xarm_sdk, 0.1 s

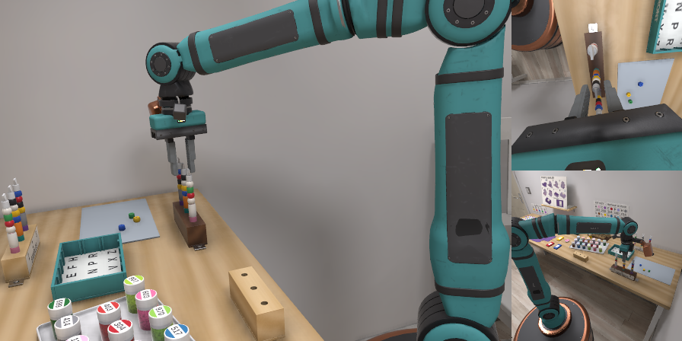R 354 -482 148, 0 0 -100, 98 -18 0, 27. Base. Camera 796 363 379, -58 -77 -25, -79 62 -6
arm.set_servo_cartesian([354.0, -482.0, 148.4, -179.9, -0.1, 79.5])
arm.set_gripper_position(211)
base.move(0.0, 0.0, 0.0)

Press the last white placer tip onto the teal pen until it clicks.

arm.set_servo_cartesian([354.1, -482.5, 174.4, -180.1, -0.1, 79.5])
arm.set_gripper_position(520)
base.move(0.1, 0.0, 0.0)
